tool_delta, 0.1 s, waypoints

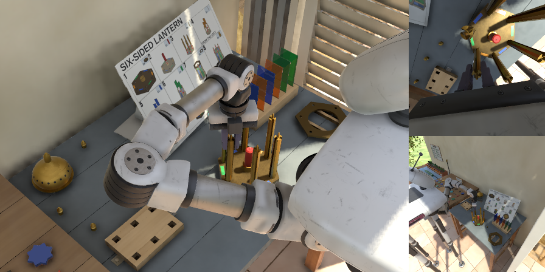R 72 951 889, 0 100 0, 99 0 12, 18. Base. Camera 1123, 1 72 69, 100 -1 0

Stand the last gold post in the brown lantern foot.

R500500510500500500482 B499500500
